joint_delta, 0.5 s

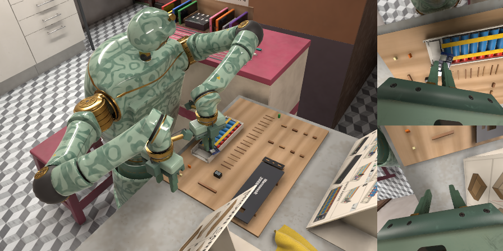R joints 119 60 -75 116 160 -140 -155, 468 -278 139, -1 0 -100, 100 -2 -1, 44. L joints 136 5 -105 105 139 -86 93, 435 -35 61, 1 0 -100, 41 91 1, 10. Torso joints 152. Base. Camera 916 -653 851, -51 55 -66, 78 62 -8

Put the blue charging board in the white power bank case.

L544455458518503591717490 B500500500
